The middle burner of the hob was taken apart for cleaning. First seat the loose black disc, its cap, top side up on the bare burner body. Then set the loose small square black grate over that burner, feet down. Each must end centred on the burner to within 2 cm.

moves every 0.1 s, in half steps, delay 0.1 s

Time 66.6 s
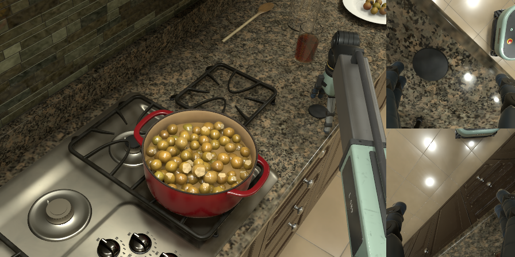C545 R688689480500600500401500486126t500425646i512574647m488574647e685636457 L610736508500600501496501400126t500576645i512426646m488426647e607675482

L500524500500520500500
L500530500
L499530499
L499520499
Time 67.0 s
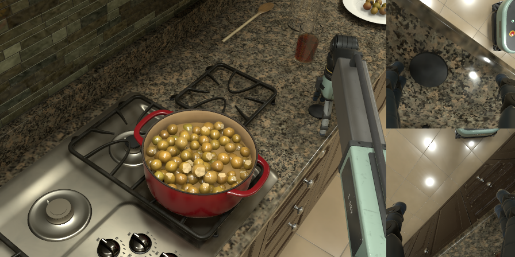C545 R688689480500600500401500486126t500425646i512574647m488574647e685636457 L610740508500600501488501401126t500576645i512426646m488426647e607678482

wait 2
L500500500
Lt500499501
hold
Lt500495502i500503501m500503501
L500498500t500486504i500510503m500510503
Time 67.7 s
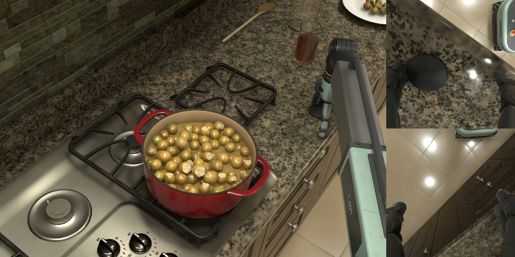C545 R688689480500600500401500486126t500425646i512574647m488574647e685636457 L610741508500600501488501401126t500575645i512426646m488426647e607679482

L500496500t500477506i500517505m500517505
Lt500478505i500517504m500516504
Lt500487503i500509502m500508502
L499504501t500496500i500500499m500500499
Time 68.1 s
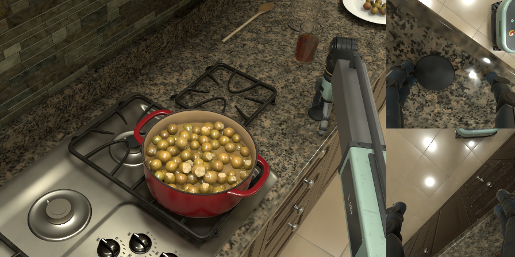C545 R688689480500600500401500486126t500425646i512574647m488574647e685636457 L610740507500600500488500401104t500562650i512440651m488440651e607679482

Lt500500499i500496499m500496499
Lt500498499i500498499m500498499
Lt500495499i500502499m500501499
Lt500493499i500505499m500504499
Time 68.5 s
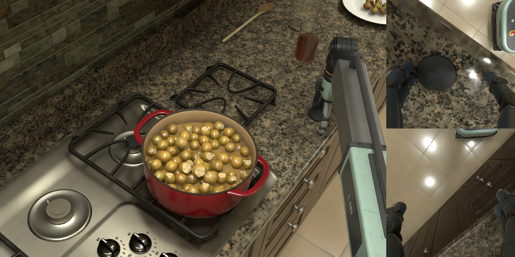C545 R688689480500600500401500486126t500425646i512574647m488574647e685636457 L610741507500600501488501401103t500560648i512440649m488439649e607679482

Lt500491500i500506500m500506500
Lt500489500i500507500m500508500
Lt500492500i500505500m500506500
Lt500499499i500501499m500501499
Lt500499499i500501499m500501499
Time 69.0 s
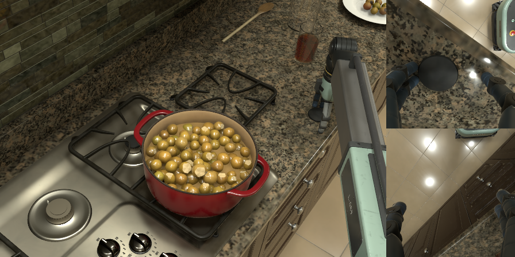C545 R688689480500600500401500486126t500425646i512574647m488574647e685636457 L610741508500600501488501401091t500553647i512446649m488445649e607679482

Lt500497499i500502499m500503499
Lt500494499i500505499m500505499
Lt500492500i500507500m500507500
Lt500491500i500508500m500508500
Lt500490500i500508500m500509500
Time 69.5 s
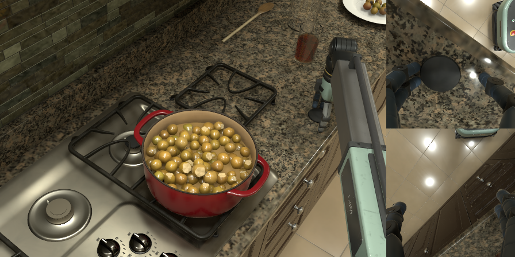C545 R688689480500600500401500486126t500425646i512574647m488574647e685636457 L610741508500600501488501401082t500549646i512450648m488449648e607679482

Lt500490499i500508499m500509499
Lt500490499i500509499m500509499
Lt500489498i500510499m500510499
Lt500494499i500506499m500507499
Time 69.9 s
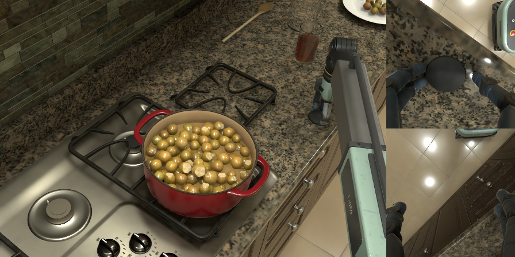C545 R688689480500600500401500486126t500425646i512574647m488574647e685636457 L610741508500600501488501401064t500539646i512458647m488458647e607679482

L500500497t500498500i500503500m500504500
Lt500504500i500499500m500499500
Lt500509500i500495500m500496500
Lt500510500i500494500m500495500
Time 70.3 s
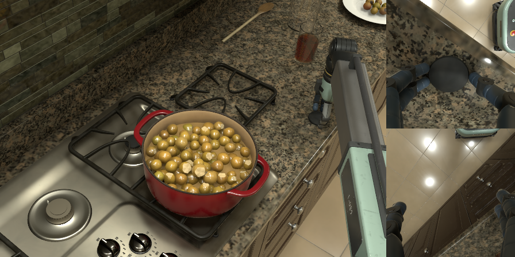C545 R688689480500600500401500486126t500425646i512574647m488574647e685636457 L610741507500600501488501401061t500538645i512461646m488461646e607679482

Li500494500m500495500
Li500495500m500495500
Lm500496500
hold
Lt500497500i500502500m500502500
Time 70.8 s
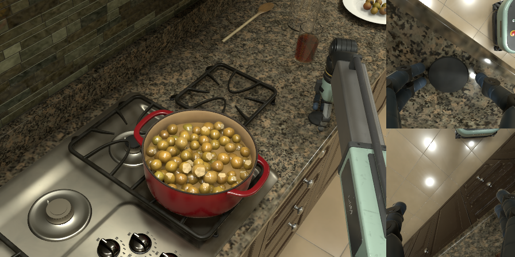C545 R688689480500600500401500486126t500425646i512574647m488574647e685636457 L610741507500600501488501401073t500545645i512455646m488455646e607679482

Lt500491500i500507500m500507500
Lt500486499i500511499m500512499
Lt500486498i500512499m500513499
Lt500487498i500511499m500511499
Lt500495500i500505500m500507500
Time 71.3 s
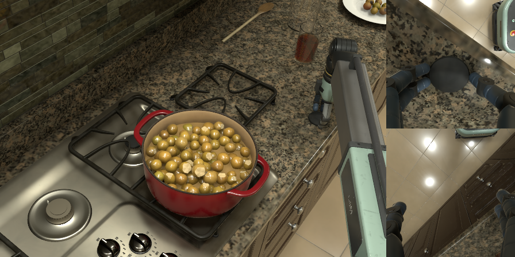C545 R688689480500600500401500486126t500425646i512574647m488574647e685636457 L610741507500600501488501401053t500534644i512464646m488464646e607679482

Lt500498500i500502500m500503500
L499498499t500501500i500499500m500499500
L499496499
Lt500499500
Lm500501500
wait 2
Lt500501501i500505501m500505501
hold
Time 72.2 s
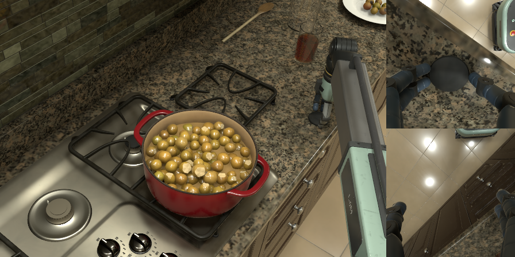C545 R688689480500600500401500486126t500425646i512574647m488574647e685636457 L610741507500600501488501401055t500535645i512464646m488463646e607679482

Lt500500501i500500501m500501500
Lt500493499i500502499m500502499
hold
L499498499t500492499i500503500m500503500
L500496500i500504500m500504500
L500494500m500505500
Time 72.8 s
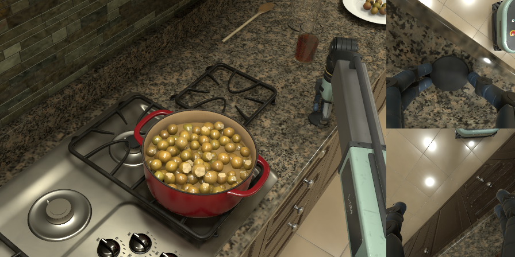C545 R688689480500600500401500486126t500425646i512574647m488574647e685636457 L610740507500600501488501401050t500532645i512466646m488465647e607678482

L500494500t500495499i500505499
L500490500t500494499i500505499m500506499
L499482499t500494499i500505499m500506499
L499470499t500494499i500506499m500506499
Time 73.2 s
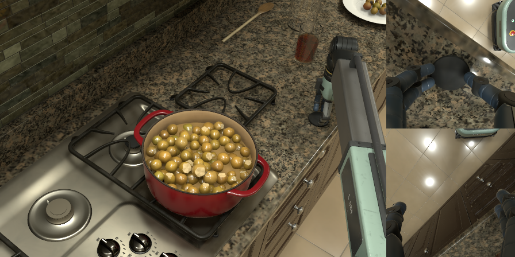C545 R688689480500600500401500486126t500425646i512574647m488574647e685636457 L610739507500600501488501401042t500528645i512470646m488469646e607677482

L499456496t500493498m500506499
L497442494t500493499i500507500m500506500
L498440491t500503502i500499501m500499501
L499454493t500500502i500502501m500503501
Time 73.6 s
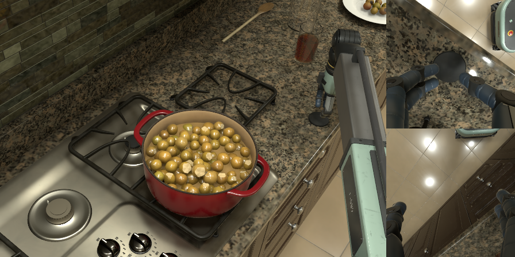C545 R688689480500600500401500486126t500425646i512574647m488574647e685636457 L610731507500600501488501401028t500521644i512476646m488476646e607671481

Lt500499502i500503501m500503501
hold
Lt500496500i500504500m500505500
Lt500495500i500505500m500505500
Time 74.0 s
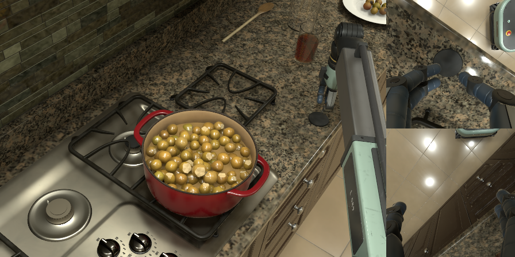C545 R688689480500600500401500486126t500425646i512574647m488574647e685636457 L610728506500600501488501401024t500520645i512479646m488479647e607668480

Lt500495500m500505500
Lt500495500i500504500m500505500
Lt500495500i500505500m500505500
Lt500495500m500505500
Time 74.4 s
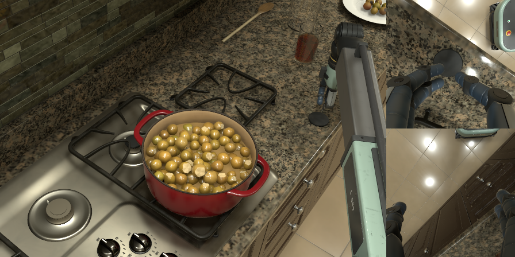C545 R688689480500600500401500486126t500425646i512574647m488574647e685636457 L610728506500600501488501401013t500514645i512483646m488484647e607668480

Lt500495500i500505500m500505500
Lt500495500i500505500m500505500
Lt500495500i500505500m500505500
L499500499t500515500i500489500m500488500
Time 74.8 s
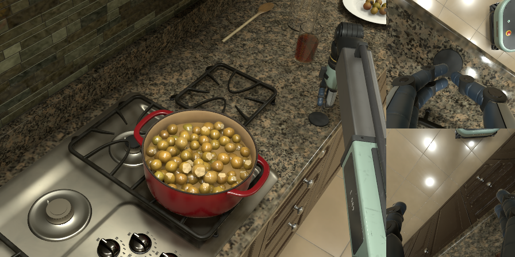C545 R688689480500600500401500486126t500425646i512574647m488574647e685636457 L610728506500600501488501401000t500507645i512490647m488491647e607668480

L500504500t500524500i500478500m500475500
L499508501t500524500i500477500m500475500
L499510501t500517500i500483500
L499510501
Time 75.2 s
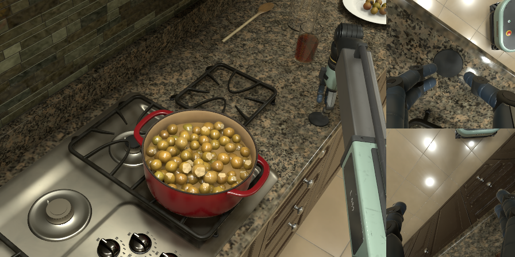C545 R688689480500600500401500486126t500425646i512574647m488574647e685636457 L610729506500600501488501401048t500532646i512468647m488467647e607669481

L499510501i500496500
L499512501
L499512501
L499512501
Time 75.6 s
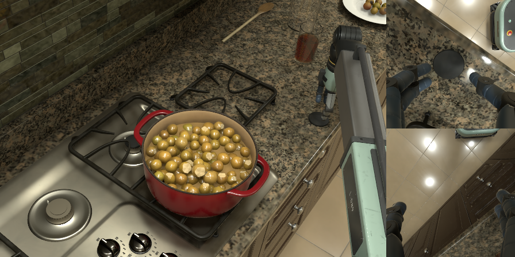C545 R688689480500600500401500486126t500425646i512574647m488574647e685636457 L610732506500600501488501401055t500536646i512464647m488464647e607671481

L500510503
L500510503
L501510501
L500510500
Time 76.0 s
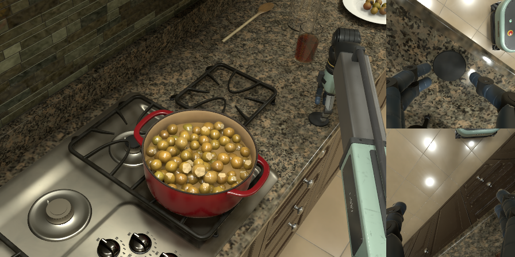C545 R688689480500600500401500486126t500425646i512574647m488574647e685636457 L610733507500600501488501401055t500536646i512464647m488464647e607672481

L500510500
L499510501
L499510501
L499510501
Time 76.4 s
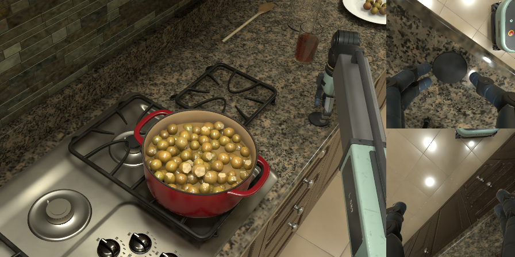C545 R688689480500600500401500486126t500425646i512574647m488574647e685636457 L610735507500600501488501401055t500536646i512464647m488464647e607674482

L499510501
L499512501
L499512501
L499512501
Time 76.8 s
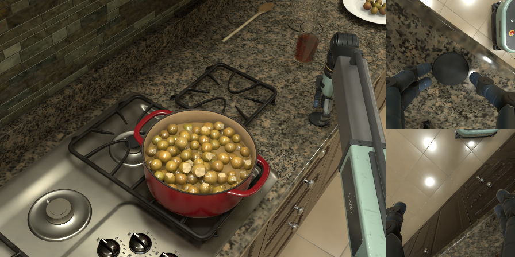C545 R688689480500600500401500486126t500425646i512574647m488574647e685636457 L609737507500600501488501401055t500536646i512464647m488464647e607676482

L500512500
L500512500
L500514500
L500512500
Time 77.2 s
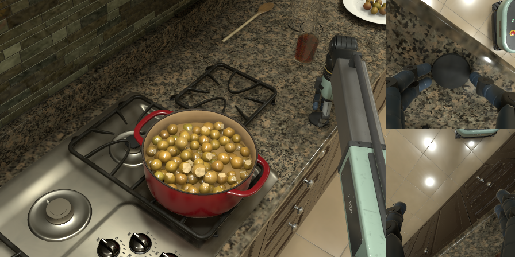C545 R688689480500600500401500486126t500425646i512574647m488574647e685636457 L609740508500600501488501401055t500536646i512464647m488464647e607678482

hold
hold
Li500505500m500505500
hold
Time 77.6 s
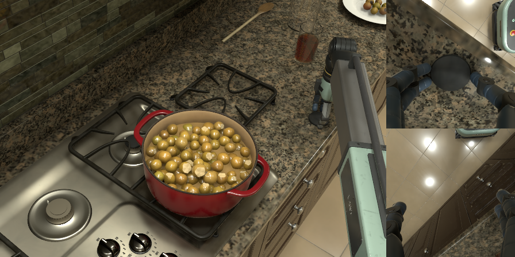C545 R688689480500600500401500486126t500425646i512574647m488574647e685636457 L610741508500600501488501401055t500538646i512465647m488466647e607679482

Li500500499m500505500
Lt500494499i500503499m500503499
Lt500492499i500504500m500504499
Lt500493499i500504500m500503499
Li500504500m500504499
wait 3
L500500500t500497500i500502500m500502500
L500498500t500501500i500500501m500500501
L500496500t500502500i500498500m500498500
L500494500t500496499i500503499m500503499
Lt500492499i500505499m500505499
L499494499i500505499
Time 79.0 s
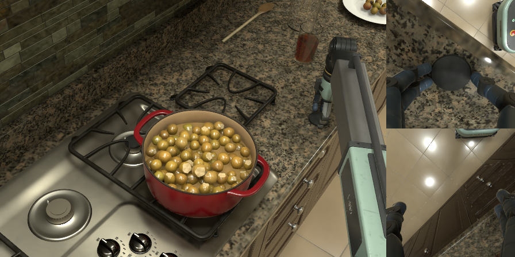C545 R688689480500600500401500486126t500425646i512574647m488574647e685636457 L610740508500600501488501401052t500536645i512466646m488467646e607679482

Li500504500m500504500
Lt500495500i500505500m500505500
Lt500494499i500505499m500506499
L500500500t500493499i500506499m500506499
